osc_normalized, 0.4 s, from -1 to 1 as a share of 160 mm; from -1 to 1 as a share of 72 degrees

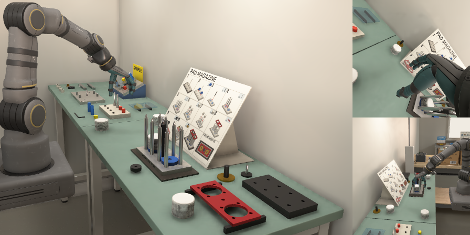R 430 236 1031, 1 1 -100, 100 0 1, 69, tips 12 -2 104, 20 80 106, 6 80 105. Base. Camera -1 -1050 1340, 45 85 -29, 89 -46 3

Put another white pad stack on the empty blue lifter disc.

[-0.003, -0.005, 0.004, 0.000, 0.000, 0.000, -0.73, 0.000, 0.000, 0.000, 0.000, 0.000, 0.000, 0.000, 0.000, 0.000, -0.053, 0.257, 0.000]
